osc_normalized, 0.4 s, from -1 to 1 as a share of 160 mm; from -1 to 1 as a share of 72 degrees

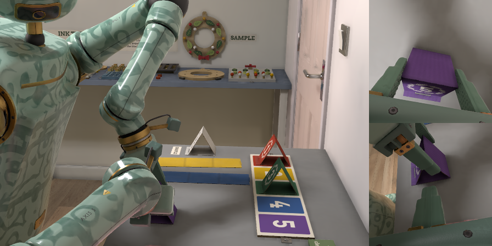R 425 -85 761, -2 82 -57, 100 2 -1, 0. L 432 15 744, 37 0 -93, -1 -100 -1, 69. Base. Camera 583 -962 1200, -10 95 -29, 99 10 0

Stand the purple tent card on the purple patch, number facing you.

[0.000, 0.000, 0.000, 0.000, 0.000, 0.000, 1.00, 0.079, 0.000, 0.065, 0.000, 0.000, 0.000, -0.18, 0.000, 0.000, 0.000]
